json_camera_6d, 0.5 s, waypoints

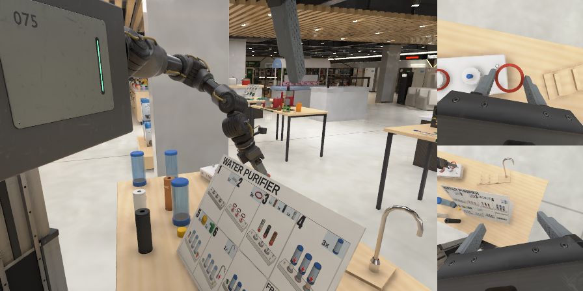R 122 -66 225, 32 73 60, 78 16 -61, 110. L 158 101 991, 47 81 35, 28 25 -93, 58. Base. Camera 480, 0 -97 -26
{"right": {"position": [0.122, -0.066, 0.225], "rotation": [0.538, -0.665, 0.518, 0.779, 0.157, -0.607], "gripper": 0.110}, "left": {"position": [0.158, 0.101, 0.991], "rotation": [0.836, -0.539, 0.106, 0.276, 0.246, -0.929], "gripper": 0.058}, "base": [0.000, 0.000, 0.000]}

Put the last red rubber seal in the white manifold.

{"right": {"position": [0.123, -0.066, 0.225], "rotation": [0.538, -0.665, 0.519, 0.779, 0.156, -0.608], "gripper": 0.110}, "left": {"position": [0.117, 0.106, 1.082], "rotation": [0.817, -0.553, 0.166, 0.346, 0.239, -0.907], "gripper": 0.043}, "base": [0.000, 0.000, 0.000]}
